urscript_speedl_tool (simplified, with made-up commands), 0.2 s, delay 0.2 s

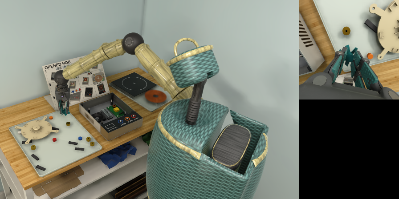R -419 1155 1489, 0 100 1, -100 0 -9, 22. Base. Camera 1233, 6 57 82, 100 -10 0

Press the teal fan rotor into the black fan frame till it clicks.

speedl(in_tool([0.006, -0.250, -0.055, -0.02, -0.02, 0.13]), a=5)
rq_move(255)
set_base([0.000, 0.000, 0.00])
